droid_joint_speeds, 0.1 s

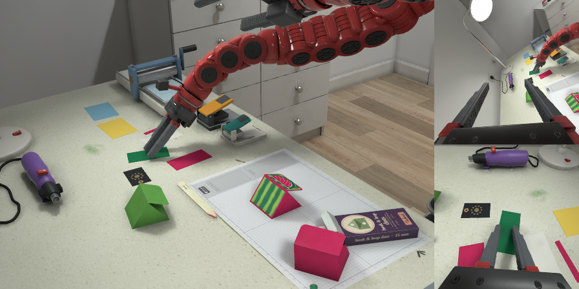R joints -9 13 23 10 -134 16 -18, 740 -428 16, 66 -14 -74, -22 -98 0, 26. L joints 27 31 -13 5 67 -29 80, 766 -24 436, 23 -90 -37, -84 0 -54, 80. Torso joints 654. Camera 1177 622 637, -45 -75 -48, -85 53 -4

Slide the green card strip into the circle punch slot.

[0.00, 0.00, 0.00, 0.00, 0.00, 0.00, 0.00, 0.68, 0.00, 0.00, 0.00, 0.00, 0.00, 0.00, 0.00, 0.00, 0.000]
